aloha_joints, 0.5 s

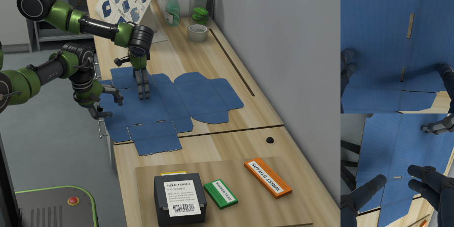R joints -50 -23 105 -4 -81 24, 321 -13 70, 63 27 -73, 63 36 68, 30, tips 0 -24 145, 12 23 147, -12 23 147. L joints -18 1 78 -39 -93 -64, 439 179 20, 5 3 -100, -7 100 2, 120, tips 0 69 145, 12 -68 147, -12 -68 146. Torso joints 731. Base. Camera 222 -1193 922, 19 78 -60, 98 -21 3
[-0.323, 0.012, 1.353, -0.677, -1.624, -1.109, 0.95, 0.000, 0.069, 0.145, 0.012, -0.068, 0.147, -0.012, -0.068, 0.146, -0.877, -0.395, 1.838, -0.076, -1.415, 0.419, 0.24, 0.000, -0.024, 0.145, 0.012, 0.023, 0.147, -0.012, 0.023, 0.147, 0.731, 0.000, 0.000, 0.000]

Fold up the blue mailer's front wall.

[-0.323, 0.029, 1.288, -0.673, -1.587, -1.080, 0.95, 0.000, 0.069, 0.145, 0.012, -0.068, 0.147, -0.012, -0.069, 0.146, -1.275, -0.306, 1.698, -0.118, -1.341, 1.155, 0.24, 0.000, -0.025, 0.145, 0.012, 0.023, 0.146, -0.012, 0.023, 0.146, 0.731, 0.000, 0.000, 0.000]
